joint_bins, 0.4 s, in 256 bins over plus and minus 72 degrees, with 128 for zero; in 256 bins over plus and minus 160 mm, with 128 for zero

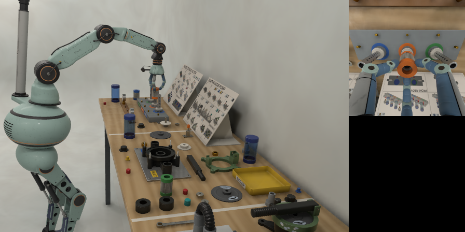R joints 17 45 58 2 72 -49, 600 -185 158, -3 1 -100, 85 52 -2, 38, tips 0 -27 146, 24 14 146, -22 13 146. Torso joints 289. Base. Camera -811 -1753 641, 68 67 -30, 71 -70 5

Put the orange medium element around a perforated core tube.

128 131 131 128 122 128 41 128 128 128 128 128 128 127 127 129 128 128 128 128
